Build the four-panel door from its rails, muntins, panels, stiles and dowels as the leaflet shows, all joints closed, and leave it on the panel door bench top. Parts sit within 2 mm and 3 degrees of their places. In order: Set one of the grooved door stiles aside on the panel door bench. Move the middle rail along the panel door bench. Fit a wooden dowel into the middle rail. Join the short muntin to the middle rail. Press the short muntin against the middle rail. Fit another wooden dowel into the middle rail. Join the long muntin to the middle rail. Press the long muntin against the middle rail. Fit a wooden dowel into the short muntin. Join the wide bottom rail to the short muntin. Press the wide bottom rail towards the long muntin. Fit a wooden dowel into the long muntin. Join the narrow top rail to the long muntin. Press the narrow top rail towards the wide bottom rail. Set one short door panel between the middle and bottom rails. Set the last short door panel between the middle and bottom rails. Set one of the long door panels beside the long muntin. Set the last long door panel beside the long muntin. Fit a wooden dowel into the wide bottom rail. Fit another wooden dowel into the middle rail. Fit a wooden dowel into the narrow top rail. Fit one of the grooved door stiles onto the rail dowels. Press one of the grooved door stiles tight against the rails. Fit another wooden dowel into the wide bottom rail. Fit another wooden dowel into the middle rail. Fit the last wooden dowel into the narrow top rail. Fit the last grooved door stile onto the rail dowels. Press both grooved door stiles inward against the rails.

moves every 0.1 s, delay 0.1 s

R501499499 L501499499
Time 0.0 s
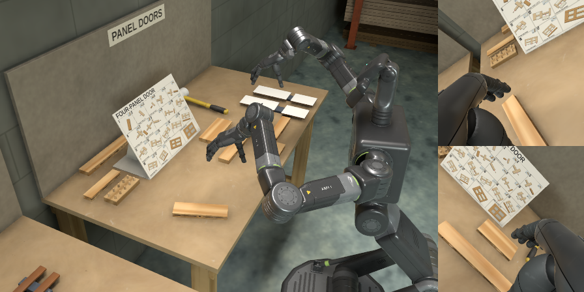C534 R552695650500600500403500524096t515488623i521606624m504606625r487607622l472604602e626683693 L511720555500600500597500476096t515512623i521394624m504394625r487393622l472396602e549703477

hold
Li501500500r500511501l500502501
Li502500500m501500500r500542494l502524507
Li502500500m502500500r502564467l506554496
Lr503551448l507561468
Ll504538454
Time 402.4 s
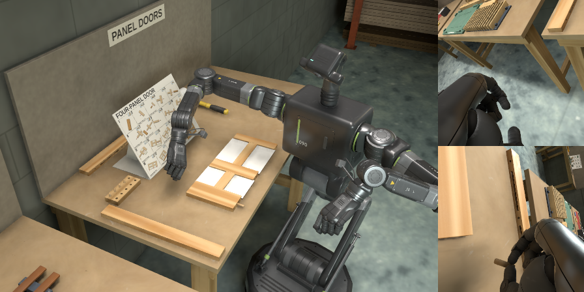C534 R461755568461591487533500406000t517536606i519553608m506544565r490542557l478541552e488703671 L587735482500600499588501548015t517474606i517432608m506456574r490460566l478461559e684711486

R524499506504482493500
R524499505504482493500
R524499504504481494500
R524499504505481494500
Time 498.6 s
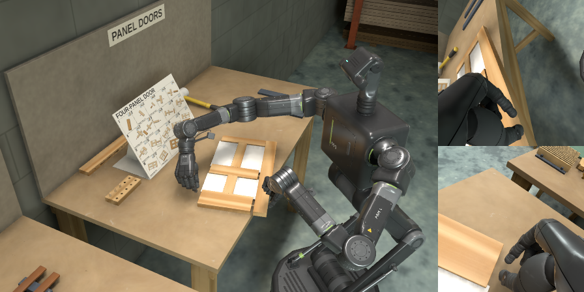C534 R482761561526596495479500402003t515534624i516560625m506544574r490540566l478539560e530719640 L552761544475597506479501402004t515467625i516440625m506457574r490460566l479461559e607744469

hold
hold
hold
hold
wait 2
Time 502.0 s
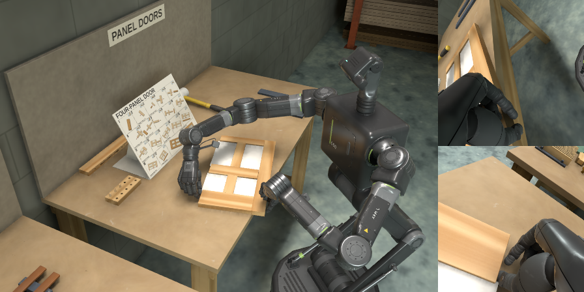C534 R484769562522597494476500403003t519532625i516557624m506544574r490540566l478539560e532723644 L551770546479598506477501403000t515464623i517445624m506457573r490460564l478461558e606747472

R501489516499495497500t499500500 L508489516500497504500
R503491527499496498500t495502499 L509491527500497504500
R506494539500497498500t494502499 L510494541
R509497547i500501500 L510496549
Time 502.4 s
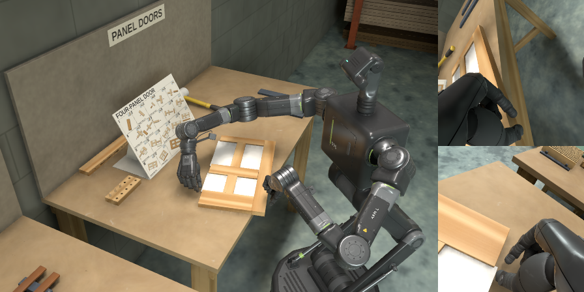C534 R484765572526597495483500401004t517533625i516559625m506544574r490540566l478539560e532722648 L555766556473596504482499402003t515466624i516440625m506457574r490460566l478461560e603748475

R510500550e511500542 L510498552
R507499535e509498530 L508499536
hold
R502499499 L502499499
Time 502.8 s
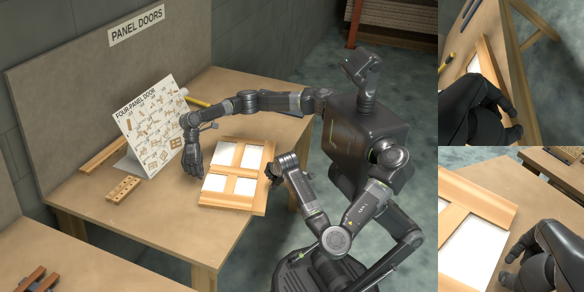C534 R486765587526596495483500401004t515533624i516560625m506544574r490540566l478539560e535722661 L557766571474596504482499402003t515466624i516440625m506457574r490460566l478461560e595750484

hold
hold
hold
R502499503 L502499503
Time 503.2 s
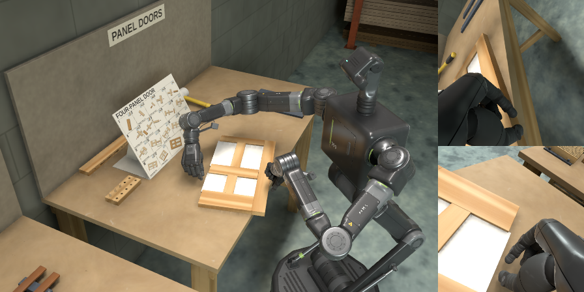C534 R486766586527596496483500401004t515533624i516560625m506544574r490540566l478539560e535722660 L557766570473596504482499402003t515466624i516440625m506457574r490460566l478461560e596750483

R504499513 L504499513
R505500525500501501500 L507499525
R506500534 L509500533500500499500
R507501535 L509500534
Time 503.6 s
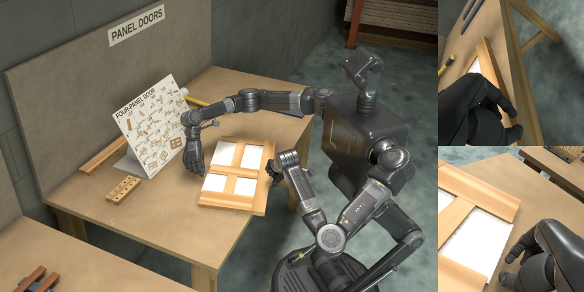C534 R488766595526597496482500402004t515533624i516560625m506544574r490540566l478539560e538723668 L559766579474596504482500402003t515467624i516440625m506457574r490460566l478461560e591750490

R508503529 L506503531
R509507521500500500500 L503506524
R508508510 L500509514
R507508503 L498509506
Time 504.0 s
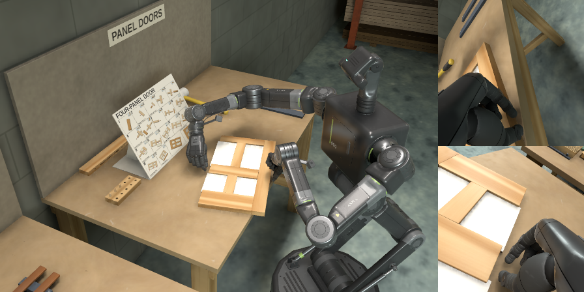C534 R490769605525597495482500402004t515533624i516560625m506544574r490540566l478539560e542724675 L560768590475597504482499402003t515467624i516440625m506457574r490460566l478461560e588752498

R508504498 L494505501
R510501498 L492501501
L495499501
R508499499 L494499501
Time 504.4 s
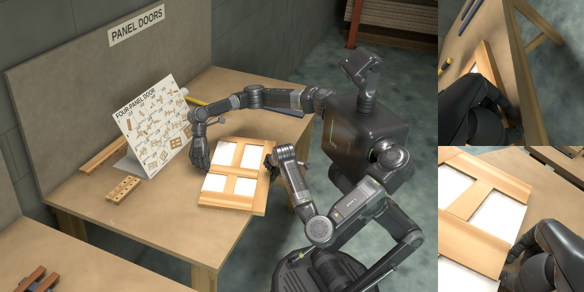C534 R493770604525597495482500402003t513534624i516560625m506544574r490540566l478539560e543725677 L558770590475597504481500402003t517467624i516441625m506457574r490460566l478461560e587752499

R523500495t503499500e508497513 L476499504i499498500
R540500491 L459499507t497499500
R542501489t504497501 L458499505
R501499499500500500500t505492503i501494499 L501499500500500500500t491499499i495496501
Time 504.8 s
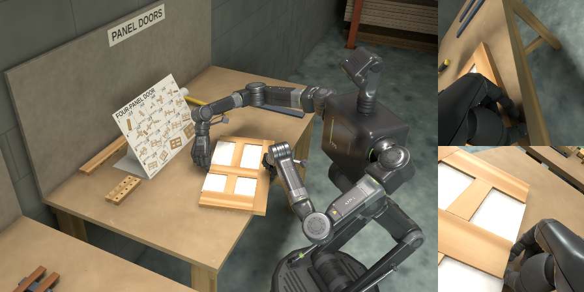C534 R494770605521598495478500402000t512539622i515565626m506544574r490540566l478539560e545723680 L557770592479598504479500402003t521467625i519442624m506457574r490460566l478461560e586751500

Rt506491503i501493499 Lt490499499i495495501
Rt506491503 Lt491499499i496495501
Rt506494501i501496499 L499499500t493500500
Lt492500500
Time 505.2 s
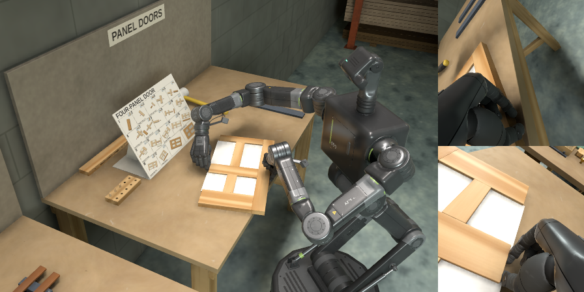C534 R493769605521598495478500402003t513533625i516559626m506544574r490540566l478539560e545723680 L557770592479598504479500402003t517466624i515439625m506457574r490460566l478461560e586751501

hold
Rt506496501i500499500 Li498498501
R505500499500498499500 L497499500501499502500t492501500
R505502500500496496500i500501500 L495499500502498504500i498499501
R505503501499496494500t507497501 L493499498502498506500t491502499i498499500
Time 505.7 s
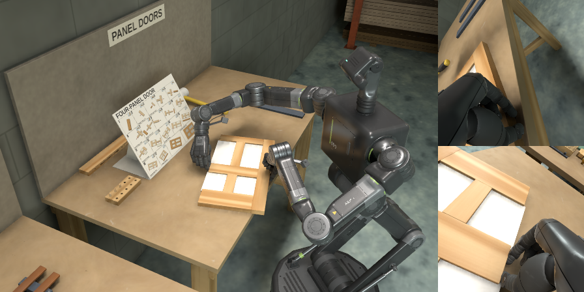C534 R493769605521598495480499402004t514532624i516559625m506544574r490540566l478539560e545723680 L558770592479598504480500402003t516466625i515439626m506457574r490460566l478461560e586752501

R506503503500500495500 L491499495501501505500
R507502505500505498500 L488499492501504503500
R508502506500507499500 L487498490500506502500
R509502506500507498500 L487498489500507502500t491502500i498499500
